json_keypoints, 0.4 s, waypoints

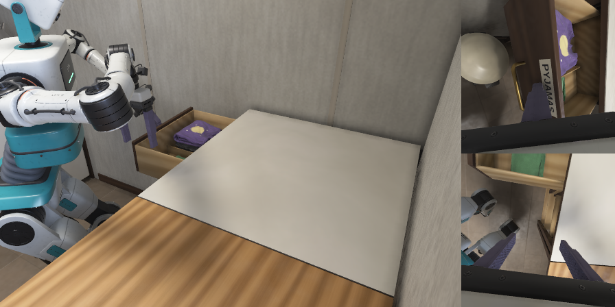R 328 -160 912, 6 -6 -100, 70 -70 8, 100. L 421 267 731, 50 -50 -71, 50 -50 71, 0. Base. Camera 353 -1138 1417, 23 83 -51, 96 -27 -1
{"right": {"points": [321.0, -152.5, 1031.3, 285.9, -117.6, 906.7, 370.2, -201.9, 916.8]}, "left": {"points": [361.1, 326.3, 815.8, 426.1, 261.5, 737.9, 416.1, 271.5, 723.7]}, "base": [0.0, 0.0, 0.000]}

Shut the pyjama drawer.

{"right": {"points": [321.4, -152.3, 1031.1, 286.3, -117.4, 906.5, 370.5, -201.7, 916.5]}, "left": {"points": [378.9, 308.6, 813.7, 444.0, 243.7, 735.8, 433.9, 253.8, 721.6]}, "base": [0.0, -0.1, 0.000]}
